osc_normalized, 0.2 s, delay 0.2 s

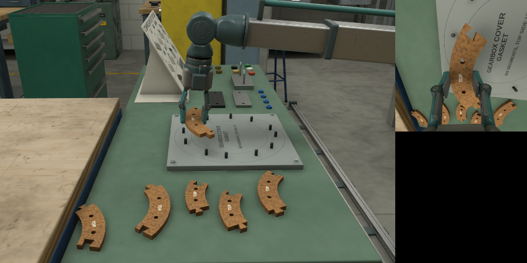R 864 -59 92, 9 0 -100, -99 -8 -9, 41. Base. Camera 870 862 473, -2 -91 -42, -100 2 0

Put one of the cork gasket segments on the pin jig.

[0.020, -0.020, -0.067, 0.011, 0.008, 0.000, 0.33, 0.000, 0.000, 0.000]
